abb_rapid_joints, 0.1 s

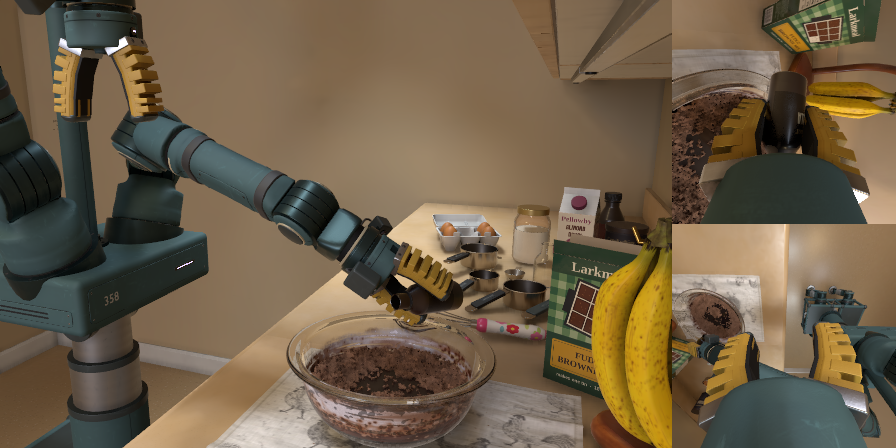R joints 16 3 6 94 -20 80 -108, 446 -369 391, 0 0 -100, -98 -18 0, 57. L joints -58 93 -67 57 13 24 122, 755 -162 147, 82 15 -56, 58 -29 76, 36. Torso joints 187. Camera 894 -854 408, -35 91 -22, 93 36 0
T_ROB_R: MoveAbsJ [16.2,2.6,6.2,94.3,-20.3,80.2,-107.6], vmax, fine, tool0;
T_ROB_R: g_MoveTo 56.9;
T_ROB_L: MoveAbsJ [-58.3,92.9,-67.5,56.6,13.0,24.3,121.6], vmax, fine, tool0;
T_ROB_L: g_MoveTo 36.5;
Set_torso [186.8];

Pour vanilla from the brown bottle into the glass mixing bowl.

T_ROB_R: g_MoveTo 55.6;
T_ROB_L: MoveAbsJ [-59.8,96.0,-71.9,56.4,11.6,25.0,123.6], vmax, fine, tool0;
T_ROB_L: g_MoveTo 26.6;
